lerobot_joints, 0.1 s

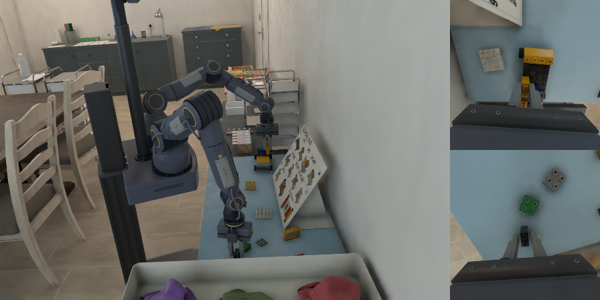R joints 75 41 8 115 -70 12 -57, 191 -494 36, 0 0 -100, 82 -57 0, 25. L joints 9 72 28 68 -56 59 -76, 590 112 100, 0 -1 -100, -91 41 0, 15. Torso joints 588. Base. Camera -108 -1428 883, 26 87 -42, 94 -32 -7
{"right_j1.pos": 74.6, "right_j2.pos": 41.3, "right_j3.pos": 7.8, "right_j4.pos": 115.5, "right_j5.pos": -70.0, "right_j6.pos": 12.5, "right_j7.pos": -57.3, "right_grip.pos": 23, "left_j1.pos": 8.6, "left_j2.pos": 71.7, "left_j3.pos": 27.6, "left_j4.pos": 67.7, "left_j5.pos": -56.3, "left_j6.pos": 59.2, "left_j7.pos": -75.7, "left_grip.pos": 13, "t1.pos": 588.2, "forward.pos": 0.0, "left.pos": 0.0, "turn_left.pos": 0.0}

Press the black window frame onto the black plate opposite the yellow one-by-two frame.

{"right_j1.pos": 74.7, "right_j2.pos": 41.7, "right_j3.pos": 7.8, "right_j4.pos": 115.1, "right_j5.pos": -69.9, "right_j6.pos": 12.6, "right_j7.pos": -57.4, "right_grip.pos": 7, "left_j1.pos": 8.7, "left_j2.pos": 72.1, "left_j3.pos": 27.3, "left_j4.pos": 67.7, "left_j5.pos": -56.5, "left_j6.pos": 58.8, "left_j7.pos": -75.6, "left_grip.pos": 7, "t1.pos": 588.3, "forward.pos": 0.0, "left.pos": 0.0, "turn_left.pos": 0.0}
